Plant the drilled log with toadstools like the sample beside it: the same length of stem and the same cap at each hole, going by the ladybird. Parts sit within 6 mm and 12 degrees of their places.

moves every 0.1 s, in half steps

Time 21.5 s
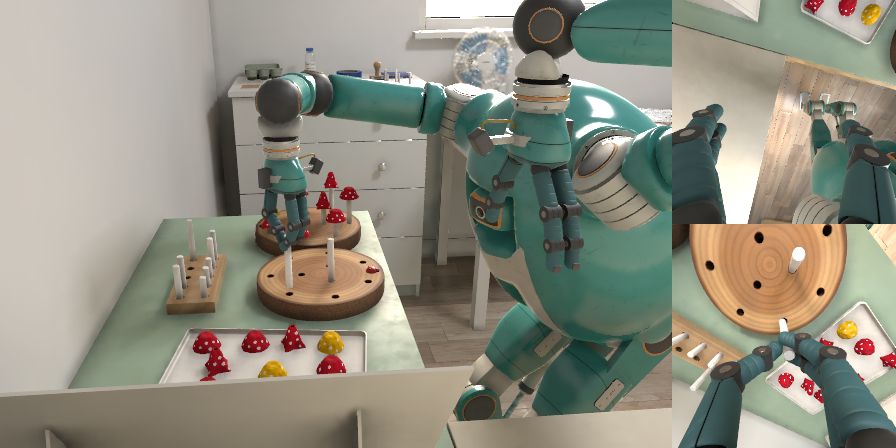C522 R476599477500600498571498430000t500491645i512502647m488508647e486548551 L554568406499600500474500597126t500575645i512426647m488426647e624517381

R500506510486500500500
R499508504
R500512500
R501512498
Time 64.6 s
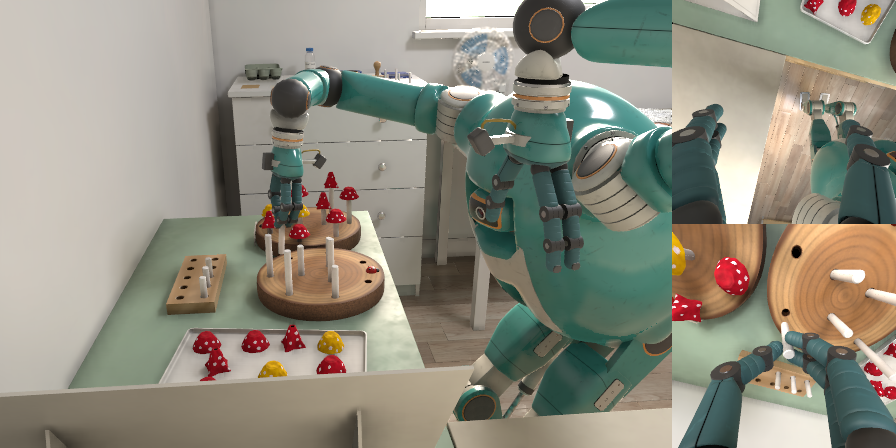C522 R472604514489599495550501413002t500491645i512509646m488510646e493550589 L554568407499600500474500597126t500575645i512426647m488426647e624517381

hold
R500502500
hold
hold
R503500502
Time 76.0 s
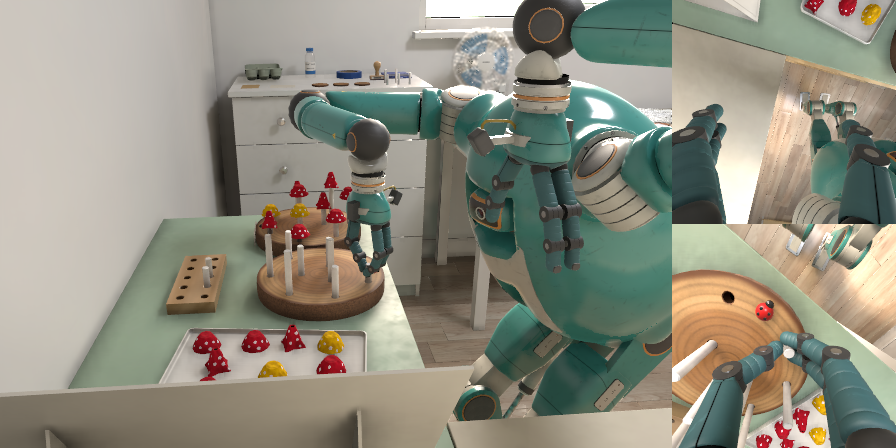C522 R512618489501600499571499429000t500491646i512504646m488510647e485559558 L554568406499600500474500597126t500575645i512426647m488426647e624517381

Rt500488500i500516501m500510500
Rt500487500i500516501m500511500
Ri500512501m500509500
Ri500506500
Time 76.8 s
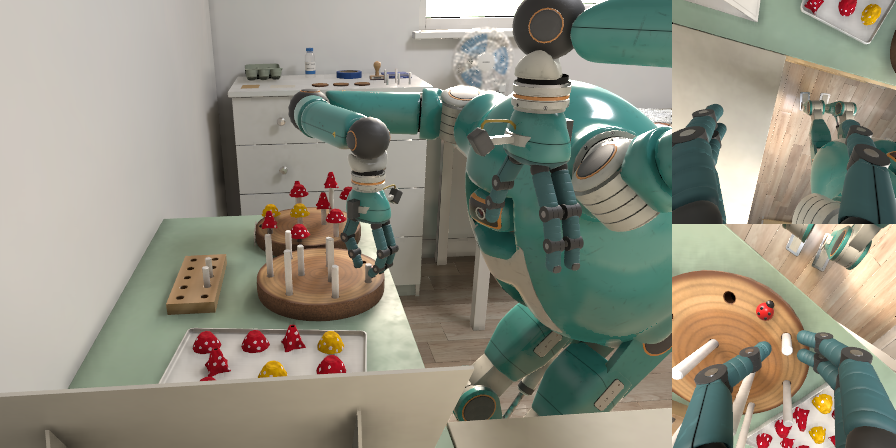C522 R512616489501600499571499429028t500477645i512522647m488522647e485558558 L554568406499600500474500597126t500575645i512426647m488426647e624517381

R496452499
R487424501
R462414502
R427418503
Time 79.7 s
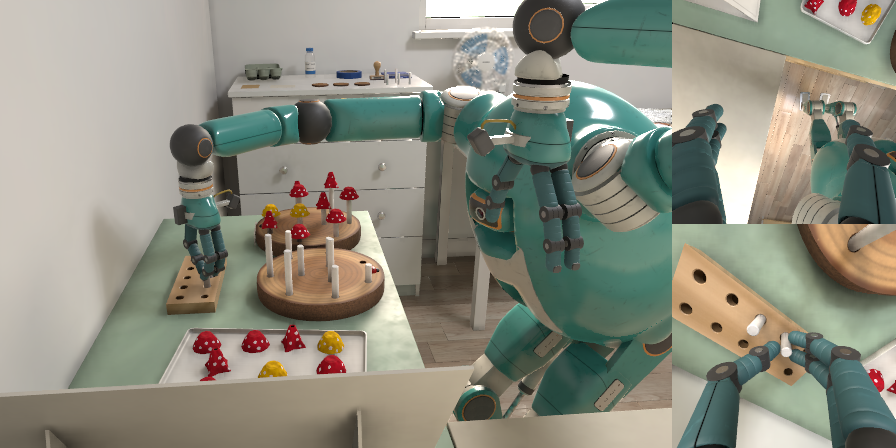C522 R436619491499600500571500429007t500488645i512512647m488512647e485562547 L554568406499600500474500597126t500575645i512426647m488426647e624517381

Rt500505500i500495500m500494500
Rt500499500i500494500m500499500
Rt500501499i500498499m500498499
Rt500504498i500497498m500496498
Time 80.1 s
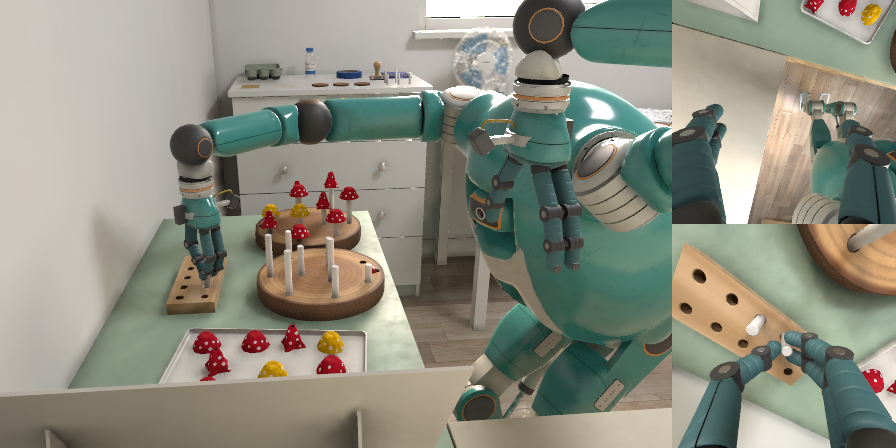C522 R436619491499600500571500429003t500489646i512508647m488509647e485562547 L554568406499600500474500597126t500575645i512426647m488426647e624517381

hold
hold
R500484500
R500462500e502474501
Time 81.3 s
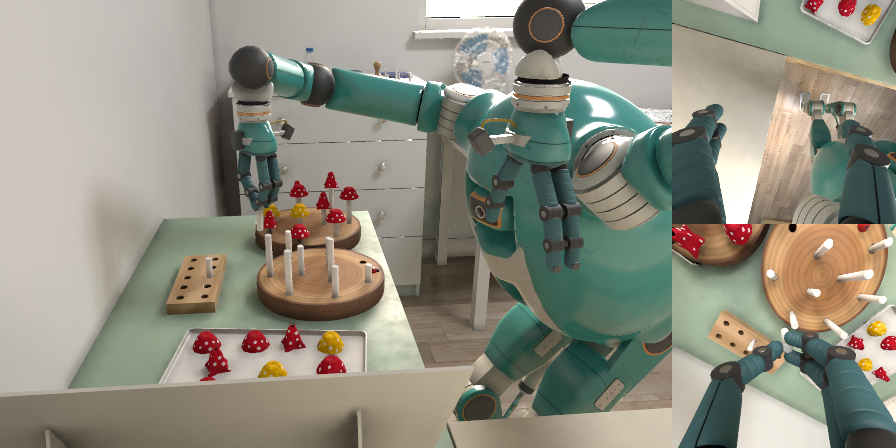C522 R466587498498600499571501429000t500491645i512509646m488507646e487545568 L554568406499600500474500597126t500575645i512426647m488426647e624517381

R629508532501500498500
R626526529
R620550528
R608568527
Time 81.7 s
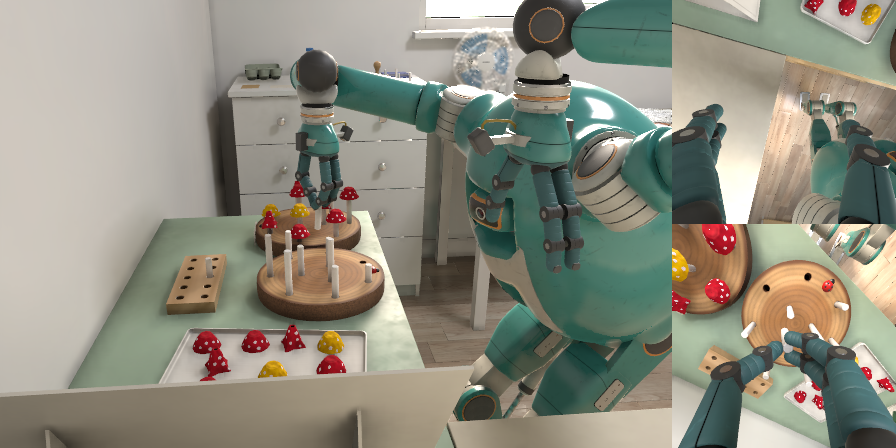C522 R492592505498600500571501430000t500491645i512509646m488507646e489546578 L554568406499600500474500597126t500575645i512426647m488426647e624517381

R594580522
R576584517498500499500e499532509
R549566510e499522502
R527544507e499518502
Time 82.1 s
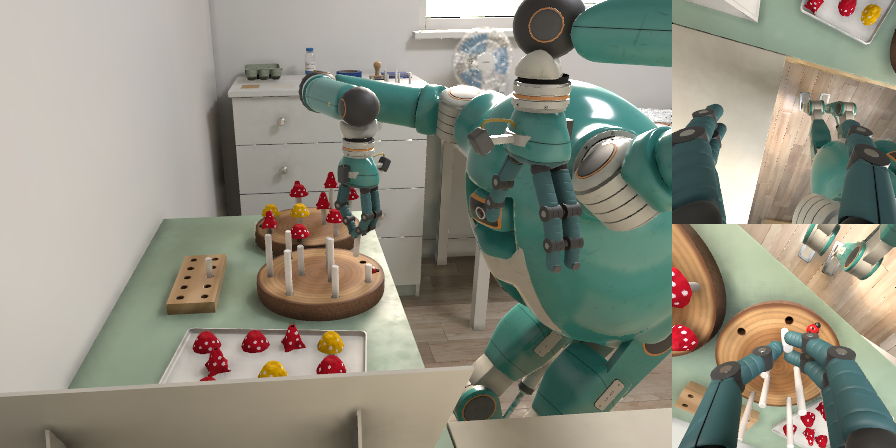C522 R509608509499600500571501429000t500491645i512509646m488507646e489552580 L554568406499600500474500597126t500575645i512426647m488426647e624517381

R510522502
hold
hold
R500502500501500498500
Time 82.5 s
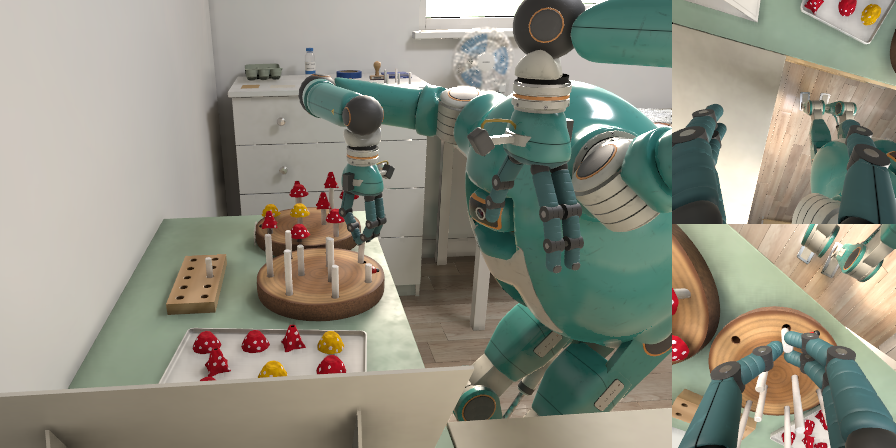C522 R510611509499600499571500430000t500491645i512508646m488507646e489553580 L554568406499600500474500597126t500575645i512426647m488426647e624517381

R501504498502500494500
R501506498504500491500
R500510500
R500512500
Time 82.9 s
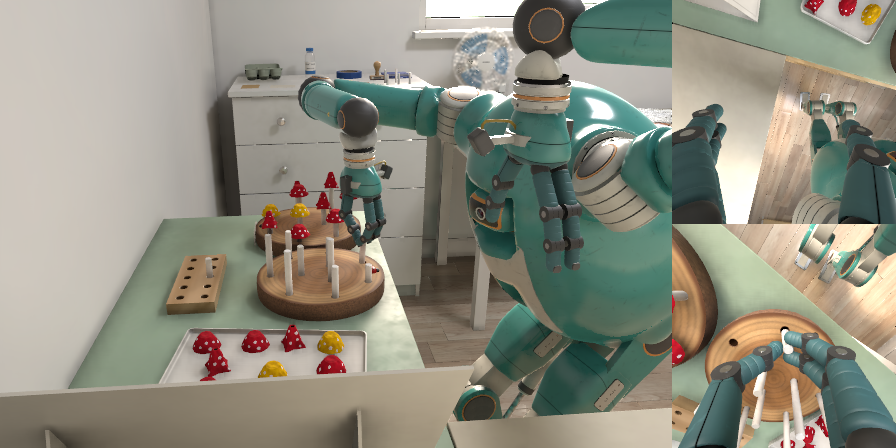C522 R510612509504600501571498429000t500491645i512508646m488506646e489554579 L554568406499600500474500597126t500575645i512426647m488426647e624517381

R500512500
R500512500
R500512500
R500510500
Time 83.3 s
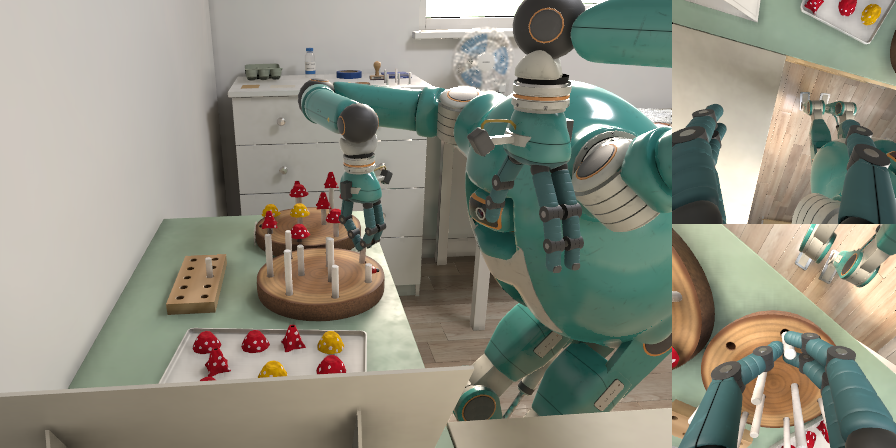C522 R511614509504600501571498429000t500492645i512508646m488505646e488556579 L554568406499600500474500597126t500575645i512426647m488426647e624517381

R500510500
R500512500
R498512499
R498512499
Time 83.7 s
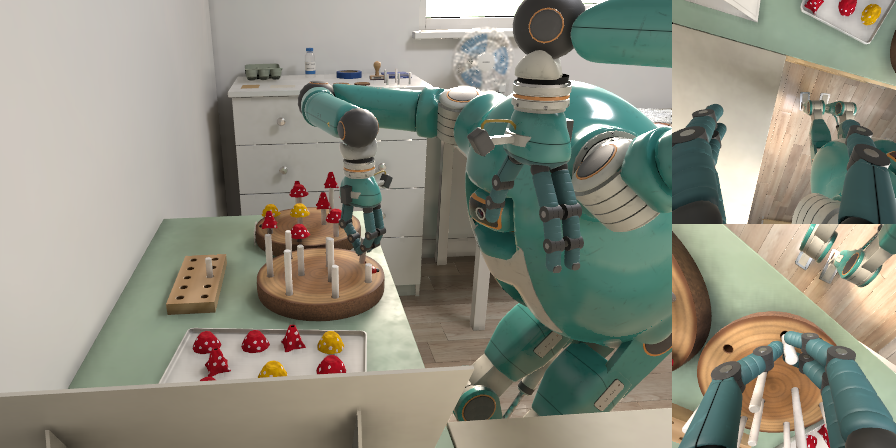C522 R511617509504600501571498429000t500492645i512508646m488505646e488557579 L554568406499600500474500597126t500575645i512426647m488426647e624517381

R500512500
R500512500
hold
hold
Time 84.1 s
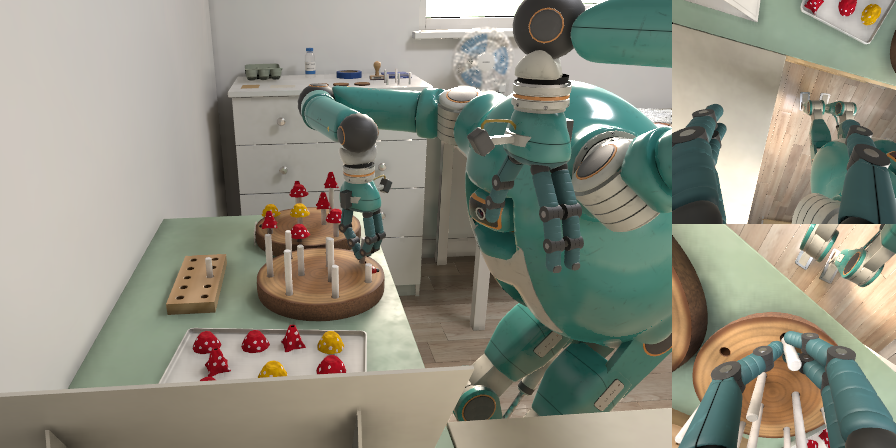C522 R510619509504600501571498429000t500492645i512508646m488505646e488559579 L554568406499600500474500597126t500575645i512426647m488426647e624517381

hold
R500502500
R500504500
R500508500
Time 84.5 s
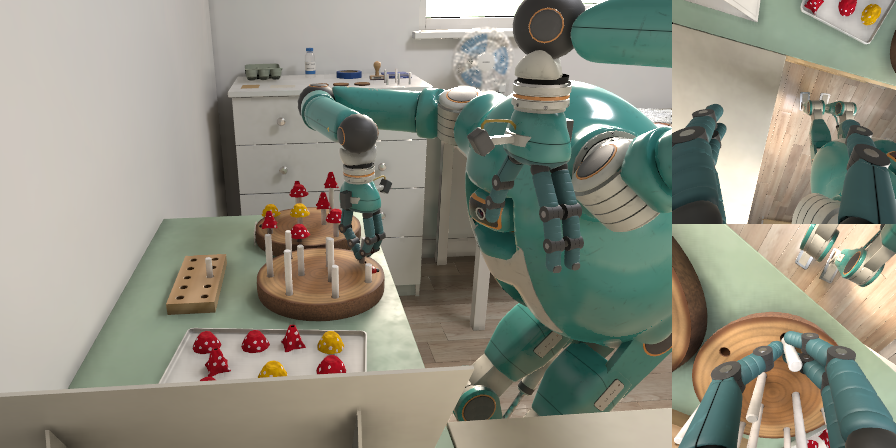C522 R510619509504600501571498429000t500492645i512508646m488505646e488559579 L554568406499600500474500597126t500575645i512426647m488426647e624517381

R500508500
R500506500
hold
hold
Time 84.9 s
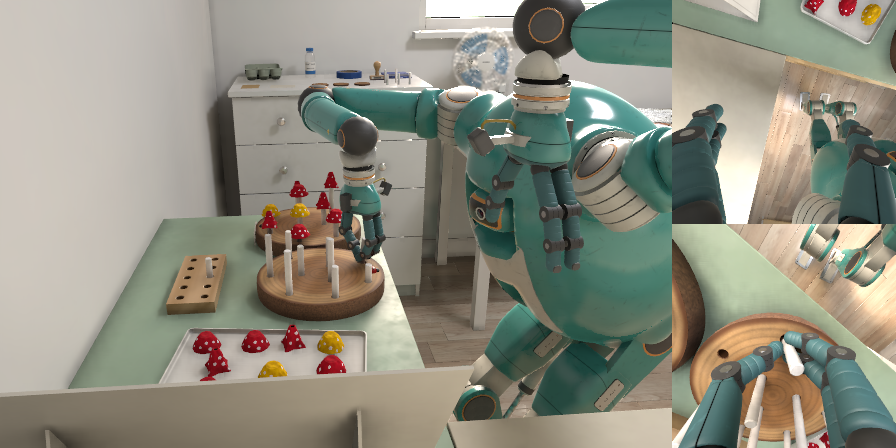C522 R510620509504600501571498429000t500492645i512508646m488505646e488560579 L554568406499600500474500597126t500575645i512426647m488426647e624517381

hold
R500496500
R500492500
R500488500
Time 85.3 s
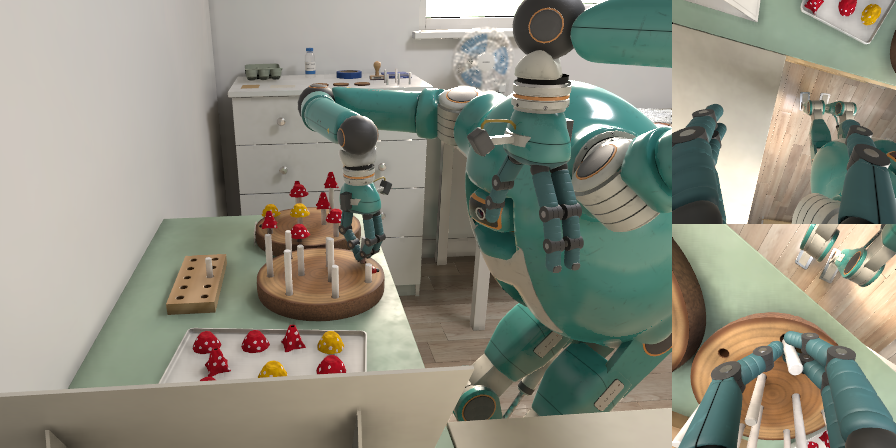C522 R510619509504600501571498429000t500492645i512508646m488505646e488559579 L554568406499600500474500597126t500575645i512426647m488426647e624517381

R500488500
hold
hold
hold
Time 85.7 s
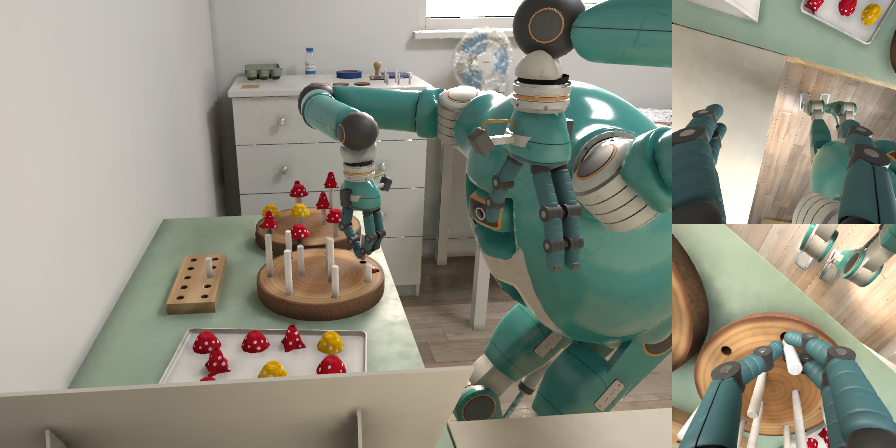C522 R510618509504600501571498429000t500492645i512508646m488505646e488558579 L554568406499600500474500597126t500575645i512426647m488426647e624517381

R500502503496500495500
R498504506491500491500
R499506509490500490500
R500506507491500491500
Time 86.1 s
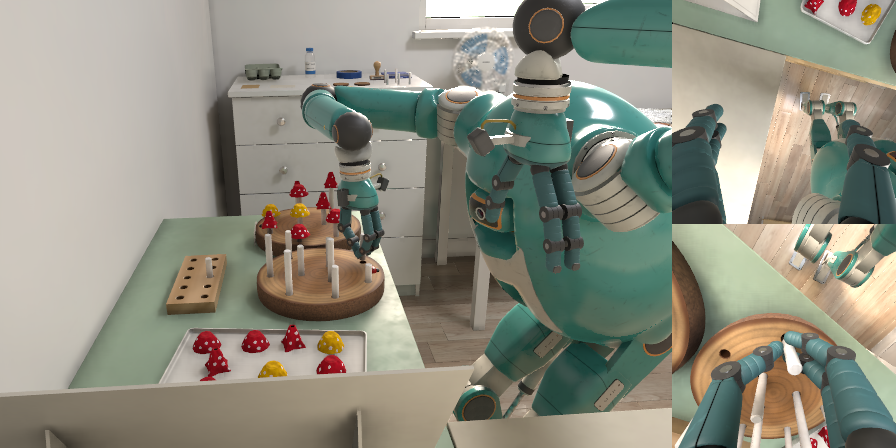C522 R510619510508600497571492430000t500492645i512508646m488505646e490559584 L554568406499600500474500597126t500575645i512426647m488426647e624517381

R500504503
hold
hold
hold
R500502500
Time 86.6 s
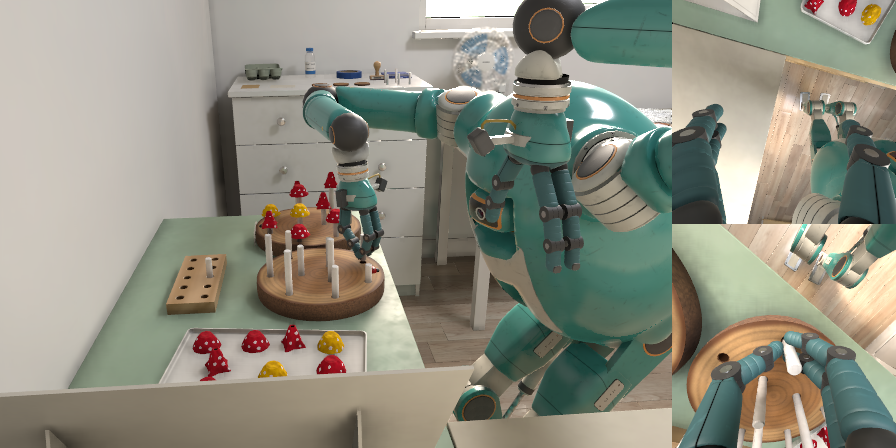C522 R511619510510599495570489430000t500492645i512508646m488505646e491560586 L554568406499600500474500597126t500575645i512426647m488426647e624517381

R500506500
R500508500
R500510500500500497500
R500510500
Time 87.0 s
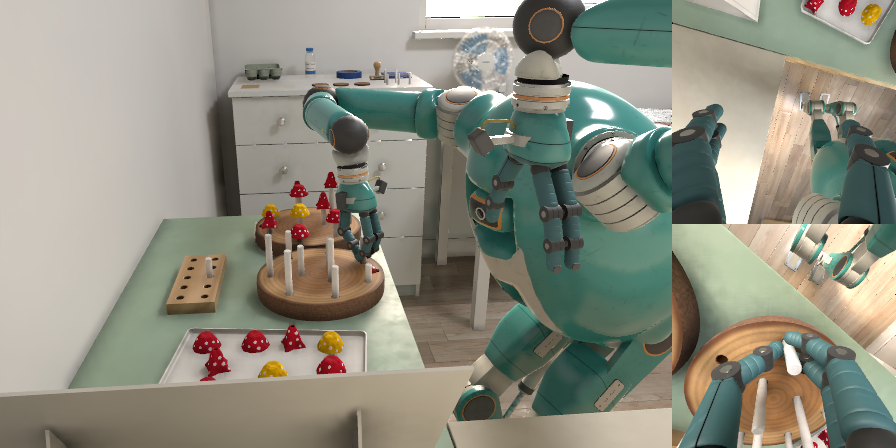C522 R511621510511599494570488430000t500492645i512508646m488505646e491561586 L554568406499600500474500597126t500575645i512426647m488426647e624517381

R500508500500500500500
R500500500500500500500
hold
hold
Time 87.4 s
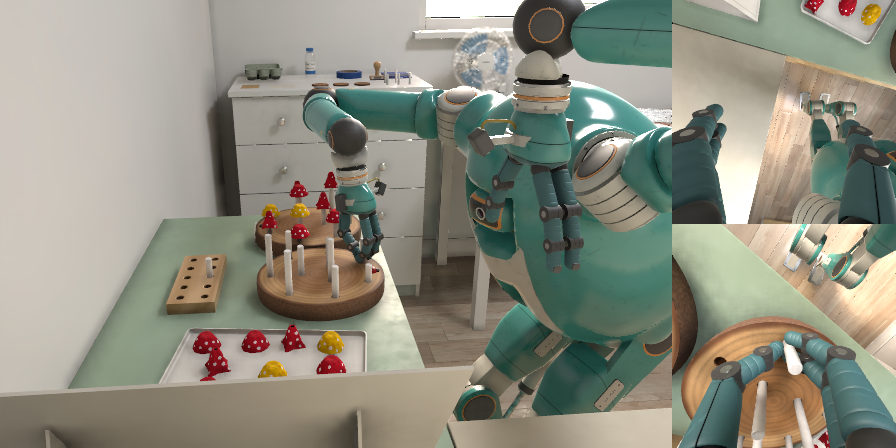C522 R510621510512599494570488430000t500492645i512509646m488505646e491561586 L554568406499600500474500597126t500575645i512426647m488426647e624517381

hold
hold
hold
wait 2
R500502500
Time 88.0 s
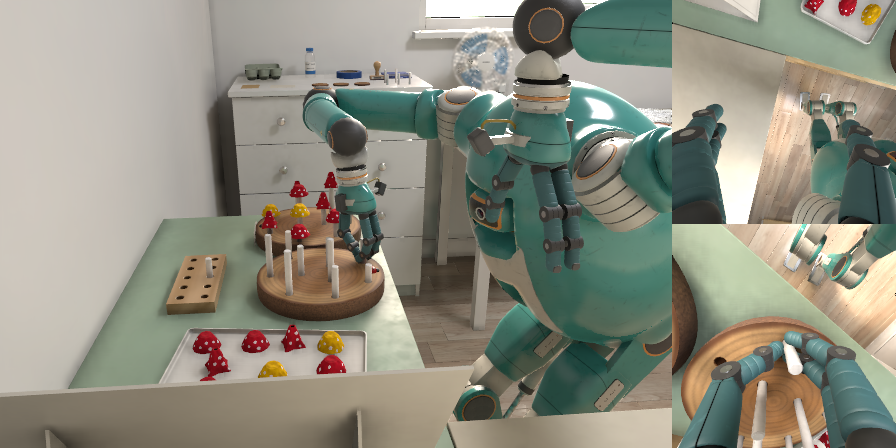C522 R510621510512599494570488430000t500492645i512509646m488505646e491561586 L554568406499600500474500597126t500575645i512426647m488426647e624517381

R500504500
R500506500
R500500500
hold
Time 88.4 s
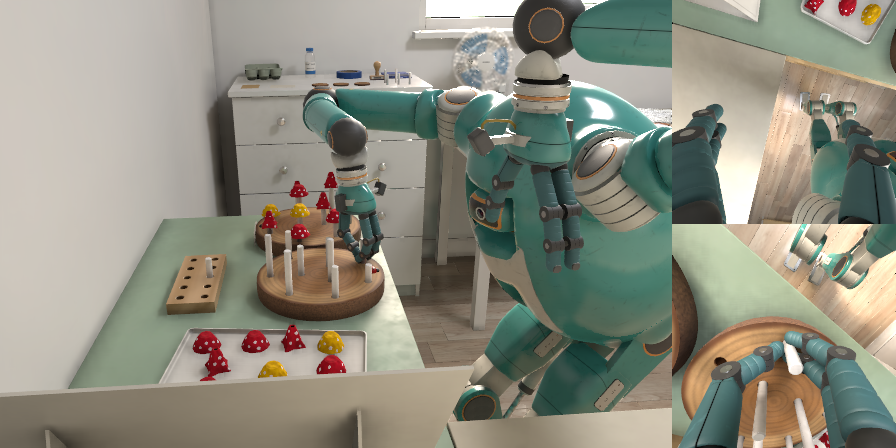C522 R510621510511599494570488430000t500492644i512509646m488505646e491561586 L554568407499600500474500597126t500575645i512426647m488426647e624517381

hold
hold
hold
hold
Ri500501500
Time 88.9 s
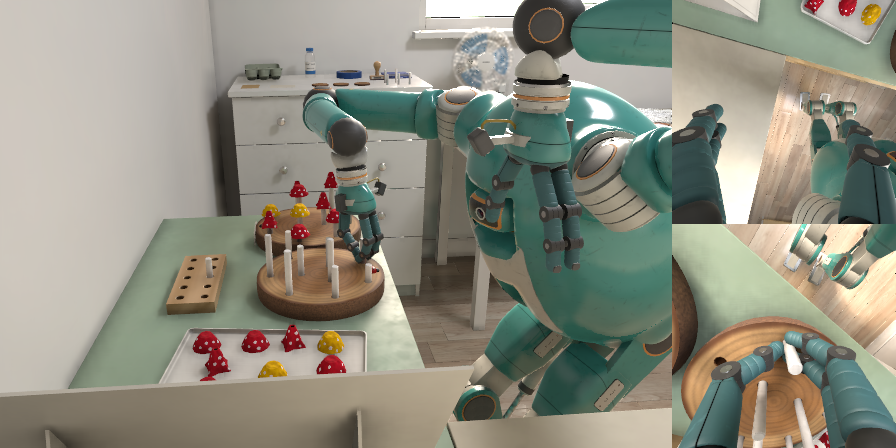C522 R510621510511599494570488430000t500492645i512509646m488505646e491561586 L554568406499600500474500597126t500575645i512426647m488426647e624517381

hold
Ri500501500
Ri500501500
Rt500501500i500501500
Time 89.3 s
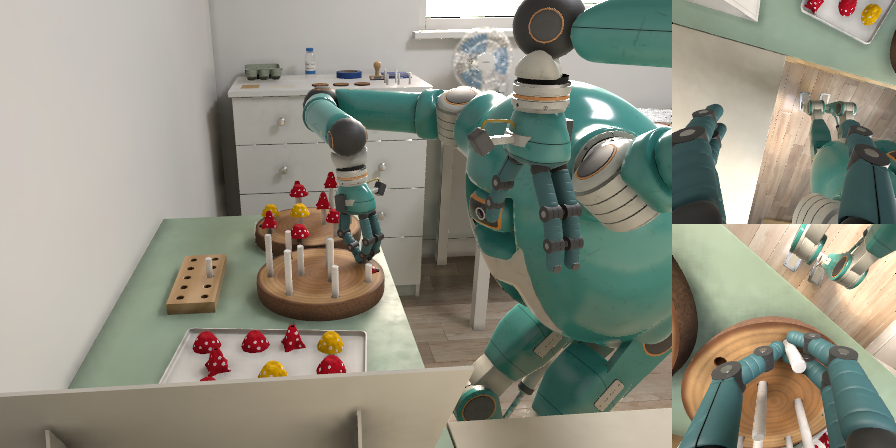C522 R510621510512599494570488430000t500493644i512511647m488505645e491561586 L554568406499600500474500597126t500575645i512426647m488426647e624517381

Ri500501500
hold
hold
hold
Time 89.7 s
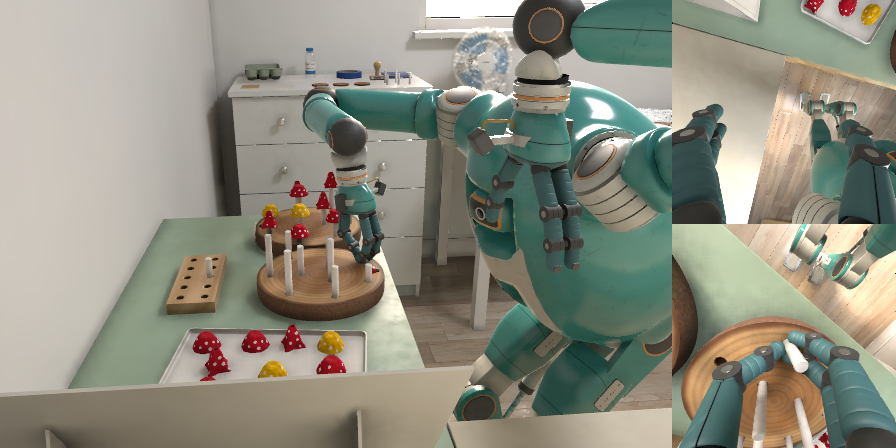C522 R510621510511599494570488430000t500493645i512512647m488505645e491561586 L554568406499600500474500597126t500575645i512426647m488426647e624517381

R499500502
R498500503
hold
hold
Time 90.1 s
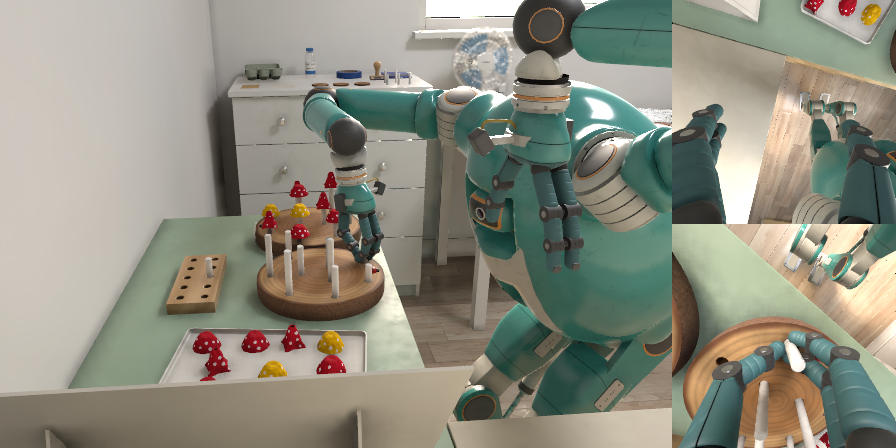C522 R510621511512599494570488430000t500493645i512513647m488505645e491561587 L554568406499600500474500597126t500575645i512426647m488426647e624517381

hold
Ri500501500
hold
Ri500501500
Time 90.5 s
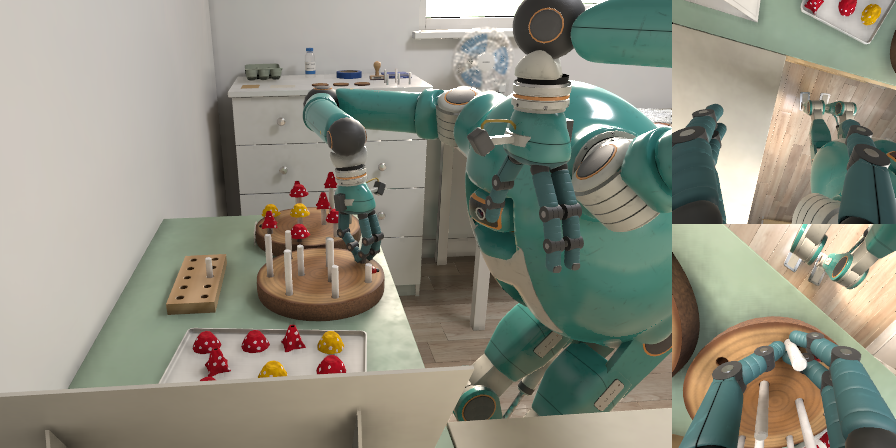C522 R510621511512599494570488430000t500493645i512514648m488505645e491561587 L554568406499600500474500597126t500575645i512426647m488426647e624517381

Ri500501500
Ri500501500
Ri500501500
hold
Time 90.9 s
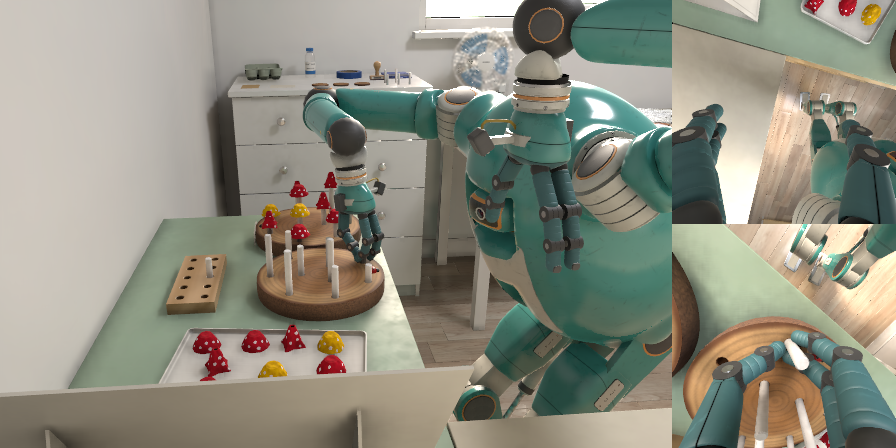C522 R510621511512599494570488430000t500493645i512516648m488505645e491561587 L554568406499600500474500597126t500575645i512426647m488426647e624517381

hold
hold
R497500500
R496500499
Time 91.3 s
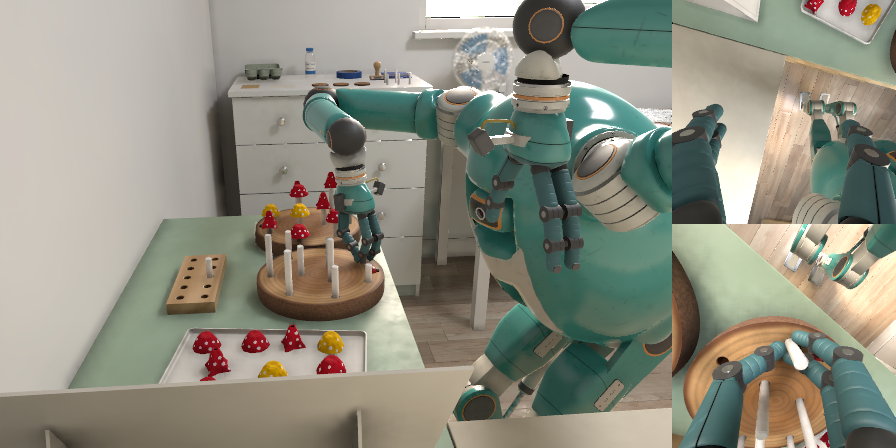C522 R510621511512599494570488430000t500493645i512516648m488505645e491561587 L554568406499600500474500597126t500575645i512426647m488426647e624517381

hold
Ri500501500
hold
Ri500501500
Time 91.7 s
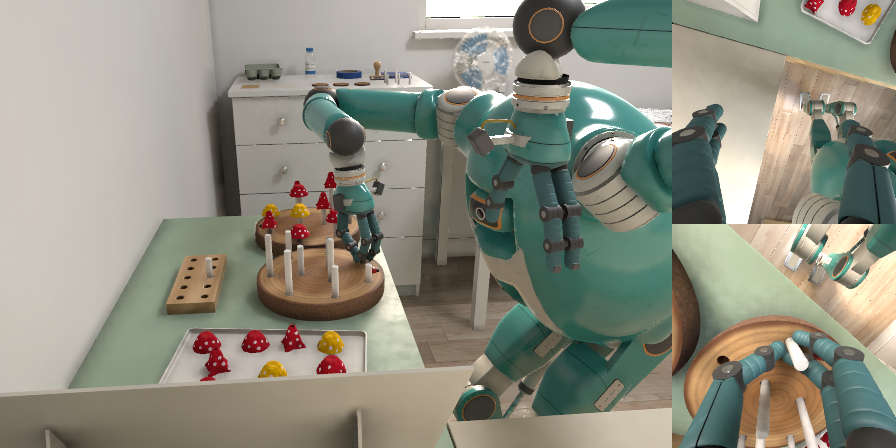C522 R510621511512599494570488430001t500493645i512518648m488505645e491561587 L554568406499600500474500597126t500575645i512426647m488426647e624517381

Ri500501500
Ri500501500
Ri500501500
Ri500501500
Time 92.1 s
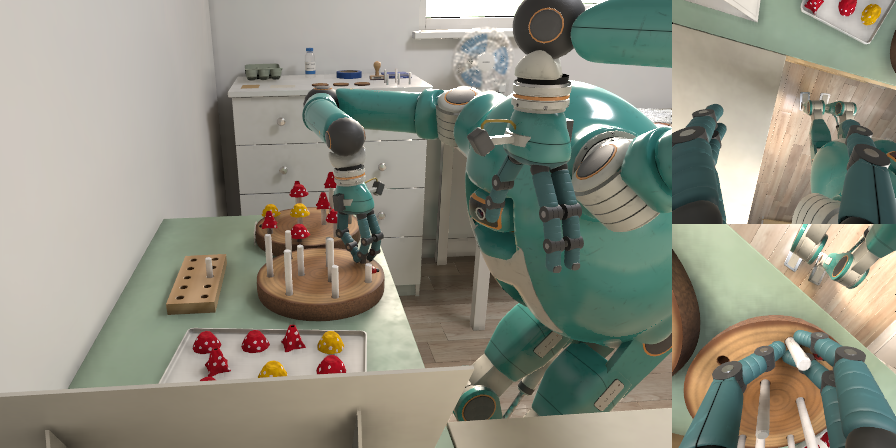C522 R510621511512599494570488430002t500493645i512519648m488505645e491561587 L554568406499600500474500597126t500575645i512426647m488426647e624517381

Ri500501500
Ri500501500
Ri500501500
Ri500501500
Ri500501500
Ri500501500
Ri500501500
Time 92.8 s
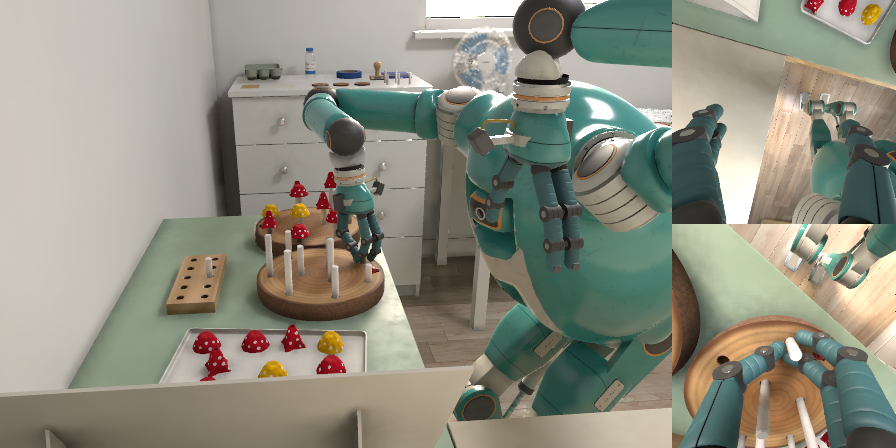C522 R510621511512599494570488430003t500493645i512521648m488505645e491561587 L554568406499600500474500597126t500575645i512426647m488426647e624517381

Ri500501500
Ri500501500
Rt500492501i500493498m500509501
R499496502t500484501i500501498m500517501
R499492502t500483501i500502499
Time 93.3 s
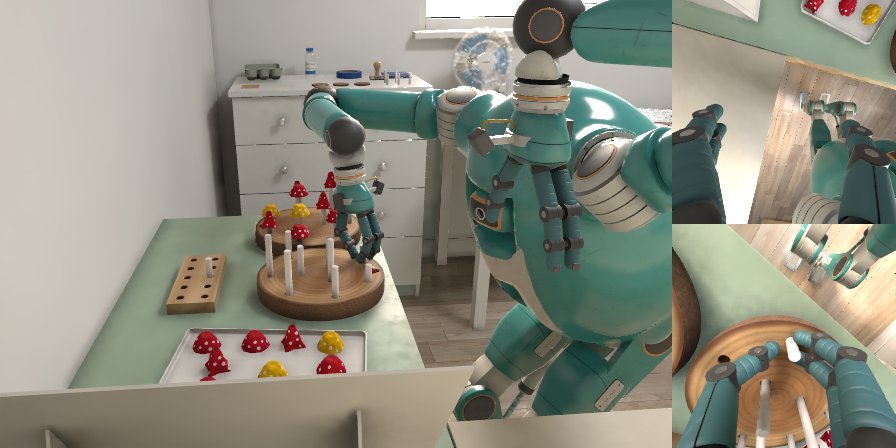C522 R509621511512599494570488430017t500483645i512519647m488515646e491561587 L554568406499600500474500597126t500575645i512426647m488426647e624517381

R500492500t500488500
R500492500t500496500
R500488500
R500480500t500501500
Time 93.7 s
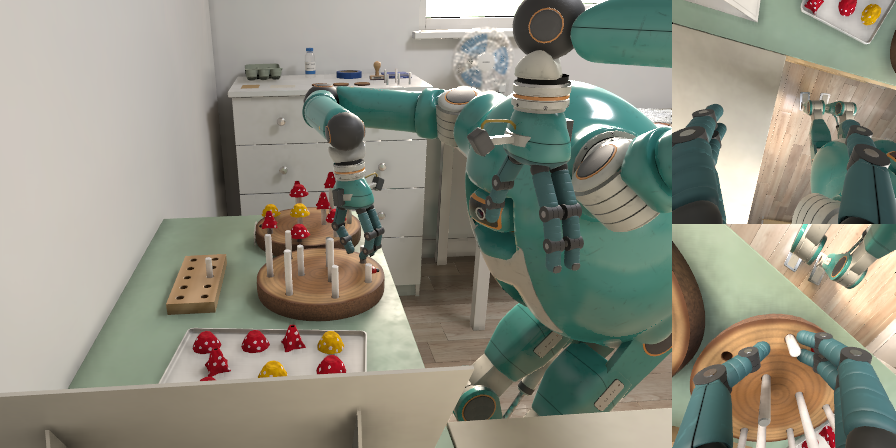C522 R509618511511599494570488430029t500476645i512522647m488522646e491560587 L554568406499600500474500597126t500575645i512426647m488426647e624517381

R496456499
R484434499502500501500
R453428494
R422436489500500503500
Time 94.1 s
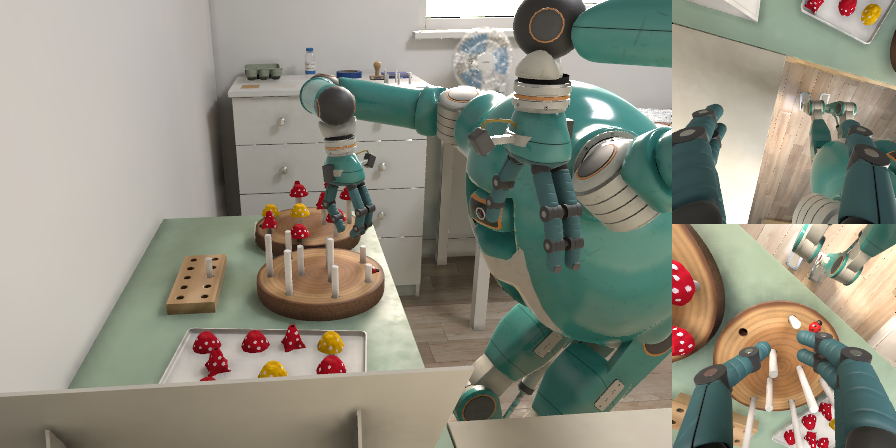C522 R502605510511599495570489430028t500477645i512522647m488522646e491554587 L554568406499600500474500597126t500575645i512426647m488426647e624517381

R397448487502500504500
R385460486504500505500e491484471
R382472483504500505500e488488462
R379482484504500508500e487494456
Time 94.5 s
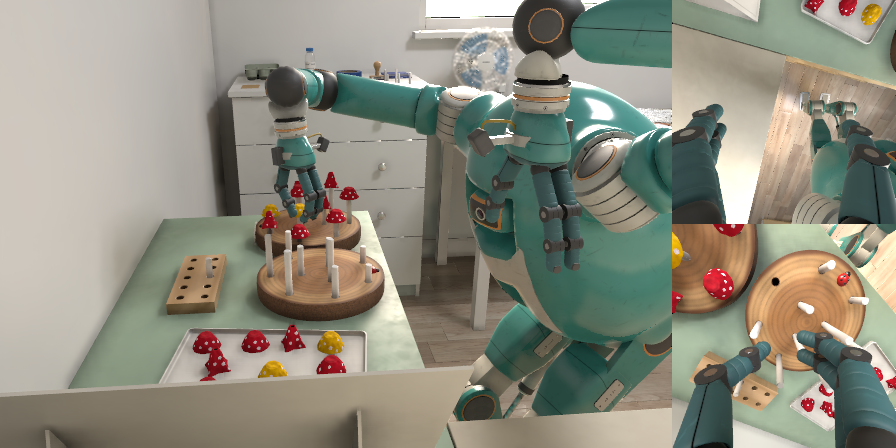C522 R478597507508600497571492430028t500477645i512522647m488522646e490551581 L554568406499600500474500597126t500575645i512426647m488426647e624517381

R378496483504500508500e486498451
R376506482503500510500
R381526482
R385538483503500507500
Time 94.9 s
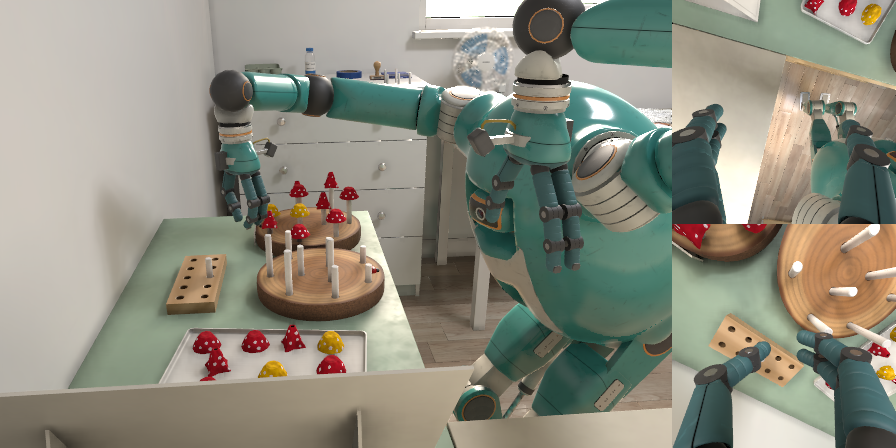C522 R452599503503600499571497430028t500477645i512522647m488522646e486552569 L554568406499600500474500597126t500575645i512426647m488426647e624517381

R398554485503500507500
R416560488
R444552493
R466538496502500504500
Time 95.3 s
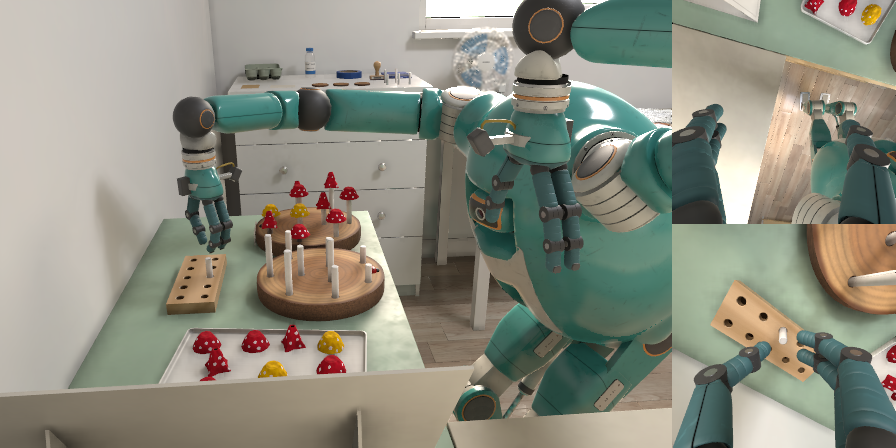C522 R436610502501600500571499430028t500477645i512522647m488522646e485557557 L554568406499600500474500597126t500575645i512426647m488426647e624517381

R485520497
hold
R500500500499500502500
hold
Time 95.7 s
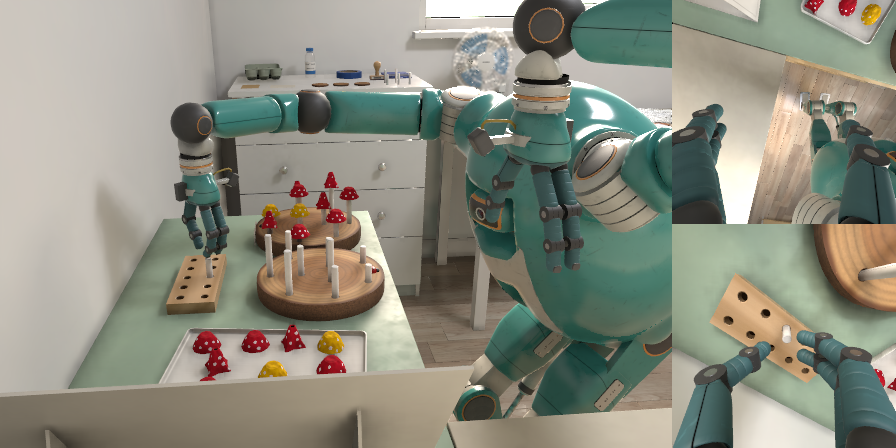C522 R435611502500600500571501430028t500477645i512522647m488522646e485558556 L554568406499600500474500597126t500575645i512426647m488426647e624517381

R500502500t500504500i500495500m500496500
R503514500t500505500m500495500
R503524500t500505500i500494500
R502528501t500505500i500494500m500495500
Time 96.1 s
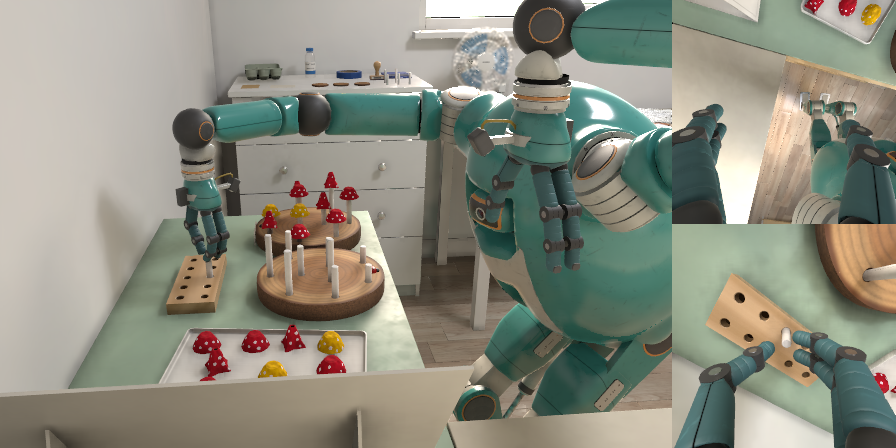C522 R435615502499600500571501430018t500482645i512517647m488517646e484560556 L554568406499600500474500597126t500575645i512426647m488426647e624517381

R500528500498500499500t500505500i500494500m500495500e500508503
R500522500t500505500i500494500m500495500
R500514500t500505500i500494500m500495500
Rt500505500i500494500m500495500
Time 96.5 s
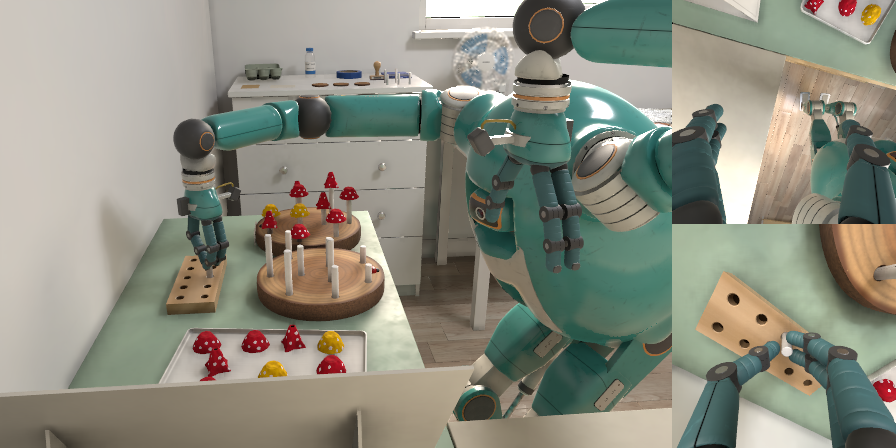C522 R435619502500600500571500430006t500488645i512510647m488512647e484561557 L554568406499600500474500597126t500575645i512426647m488426647e624517381

Rt500505500i500494500m500495500
R500500500t500505500m500495500
Rt500502499i500498499m500498499
Rt500503498i500498498m500498498
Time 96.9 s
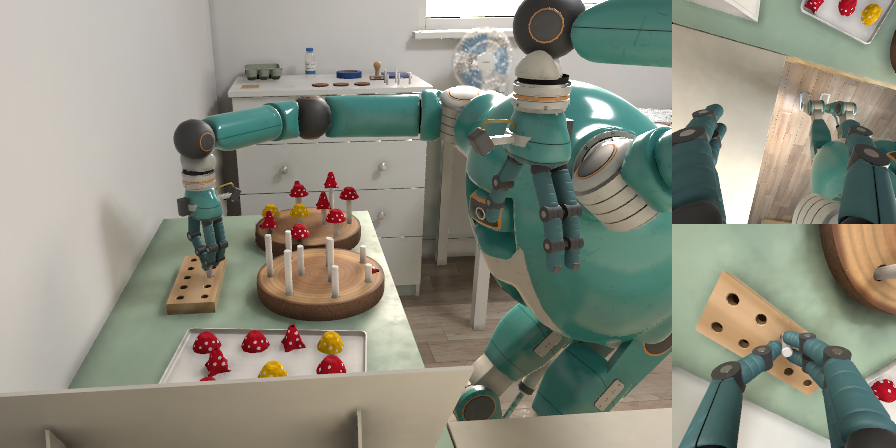C522 R435619502500600499571500430002t500490646i512507647m488510647e484561557 L554568406499600500474500597126t500575645i512426647m488426647e624517381

hold
Rt500505499i500496499m500496499
Rt500504499i500497500m500495499
R500498500
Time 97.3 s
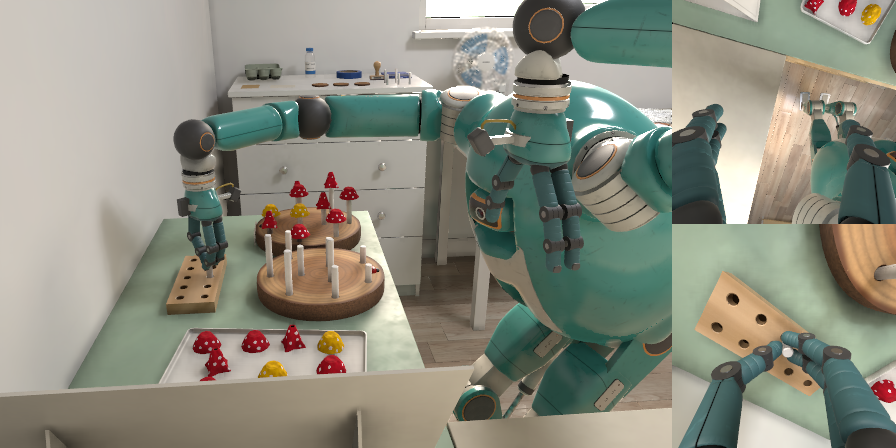C522 R435619502500600500571500430000t500491646i512505647m488510647e484562557 L554568406499600500474500597126t500575645i512426647m488426647e624517381

R500482500
R502464501
R515440506
R535426512
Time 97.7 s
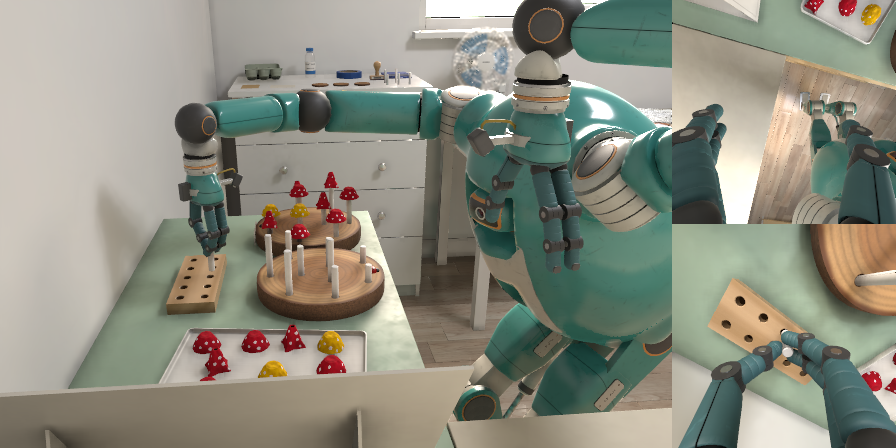C522 R437610502500600499571500430000t500491646i512505647m488510647e485558558 L554568406499600500474500597126t500575645i512426647m488426647e624517381

R569426524
R600438536502500501500e515466586
R617454543e520470590
R626466544500500500500e526476589
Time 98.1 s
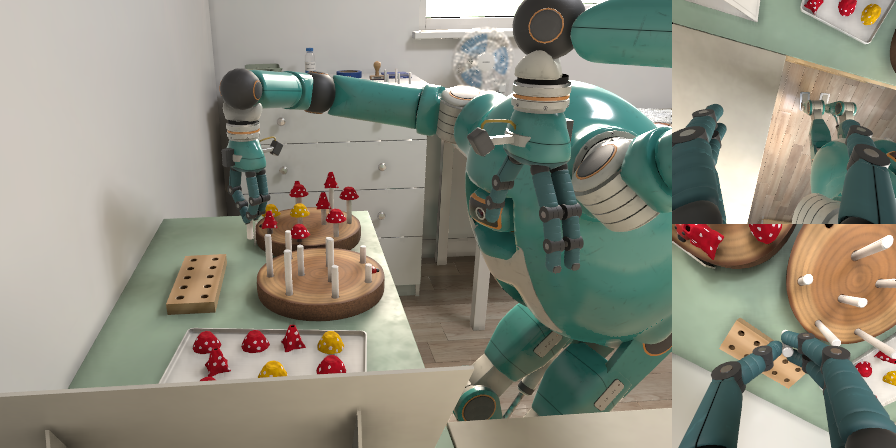C522 R459597509499600500571501430000t500491646i512505647m488510647e487551574 L554568406499600500474500597126t500575645i512426647m488426647e624517381

R628478543e525484579
R627488545e530486572
R623504544e530488562
R610522538
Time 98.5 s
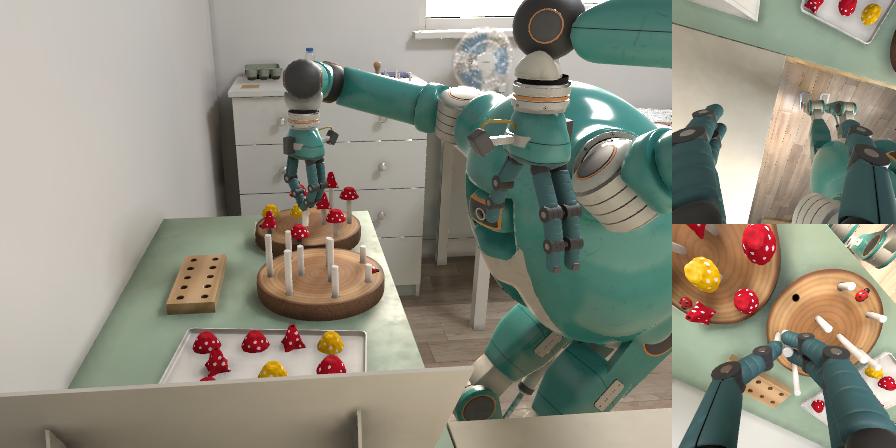C522 R486596519499600500571501430000t500491646i512505647m488510647e494548590 L554568406499600500474500597126t500575645i512426647m488426647e624517381

R574550523
R536572511
R512568504
R503548500
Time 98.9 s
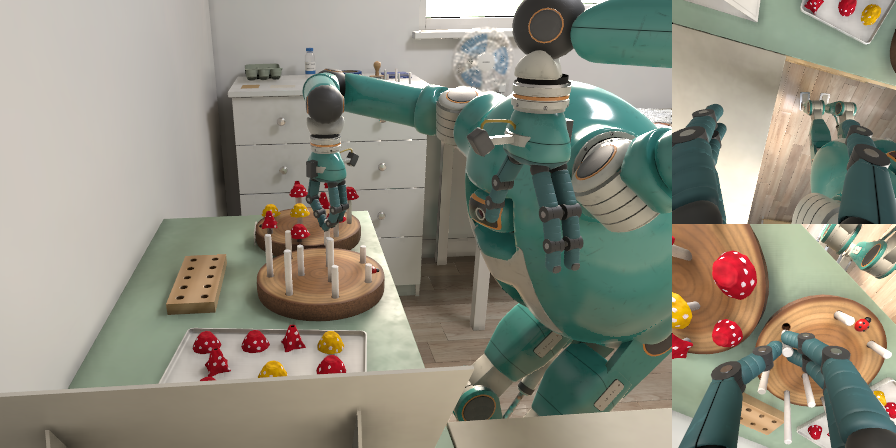C522 R493609521500600500571500430000t500491646i512505647m488510647e496552595 L554568406499600500474500597126t500575645i512426647m488426647e624517381

R501524498500500500500
R500508500
hold
hold
R502500501498500499500
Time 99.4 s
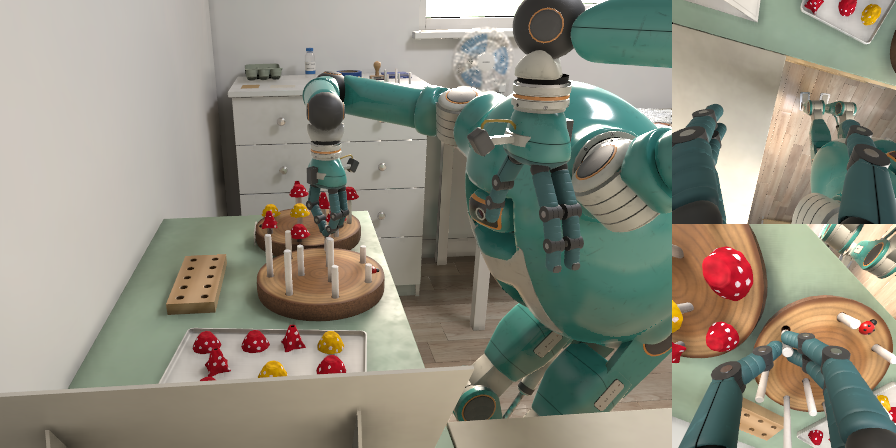C522 R494611521500600500571500430000t500491646i512505647m488510647e495554595 L554568406499600500474500597126t500575645i512426647m488426647e624517381

R502500504497500498500
R504502505497500498500
R502508504
R500510500
